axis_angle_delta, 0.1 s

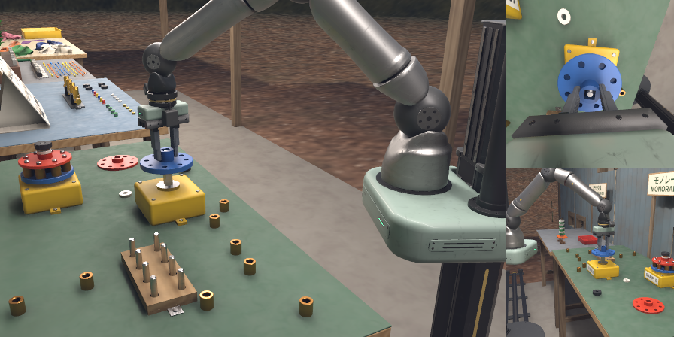R 614 -101 151, 0 0 -100, -82 -57 0, 35. Base. Camera 434 1013 527, -3 -94 -35, -100 3 0

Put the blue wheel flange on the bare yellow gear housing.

position: 0.0 0.0 -2.8; gripper: 2.5
base: 0.0 0.0 0.0
